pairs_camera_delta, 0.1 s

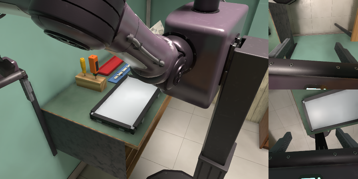R -137 -200 828, 1 80 59, 59 -48 65, 110. L -322 49 504, 1 80 59, -57 49 -66, 110. Base. Camera 755, -1 -81 -59

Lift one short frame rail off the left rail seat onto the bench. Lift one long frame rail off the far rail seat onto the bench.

R: position x=-2 y=+1 z=+3 rotation rx=-0.5 ry=+3.0 rz=+2.7 | L: position x=+1 y=-1 z=+0 rotation rx=-0.1 ry=-0.1 rz=+0.1 | base forward=+0 left=+0 turn_left=+0.0
